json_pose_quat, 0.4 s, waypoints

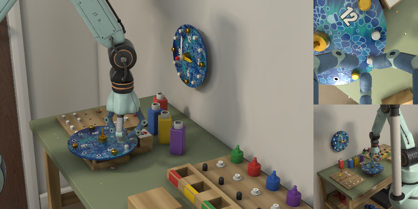R 394 -119 87, 0 0 -100, 40 -92 0, 22, tips 0 -19 133, 16 10 133, -16 9 132. Base. Camera -145 -1325 779, 43 81 -41, 88 -47 1
{"arm": {"position": [0.394, -0.119, 0.087], "rotation": [0.001, 0.979, 0.205, 0.001], "gripper": 0.022, "thumb": [0.000, -0.019, 0.133], "index": [0.016, 0.010, 0.133], "middle": [-0.016, 0.009, 0.132]}, "base": [0.000, 0.000, 0.000]}

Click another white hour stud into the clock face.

{"arm": {"position": [0.382, 0.031, 0.104], "thumb": [0.000, -0.020, 0.132], "middle": [-0.017, 0.010, 0.132]}}
